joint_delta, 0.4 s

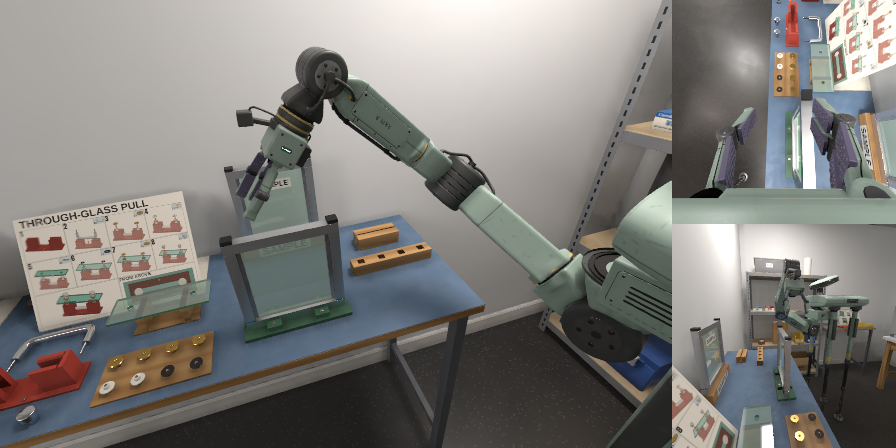R joints -10 115 -55 64 -83 93 6, 612 496 371, 13 60 -79, 98 -19 1, 70. Torso joints 593. Base. Camera 87 570 616, 78 -35 -52, -45 -89 -8

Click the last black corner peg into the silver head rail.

R507524519508521525525500 B500500500
